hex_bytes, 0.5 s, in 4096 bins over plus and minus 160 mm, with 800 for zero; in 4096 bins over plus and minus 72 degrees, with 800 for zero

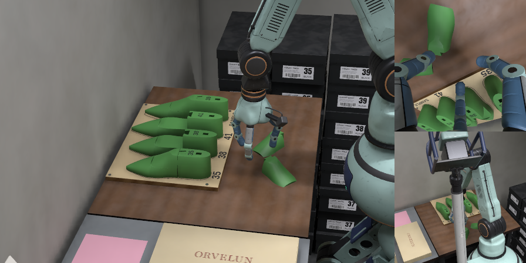R 101 965 1364, -1 100 1, -97 0 -26, 67, tips 0 -53 147, 32 19 147, -29 17 147. Base. Camera 1858, -2 56 83, 100 4 0

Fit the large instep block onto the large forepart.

8906BF9897FD812642878800800800800800800800800800800800800
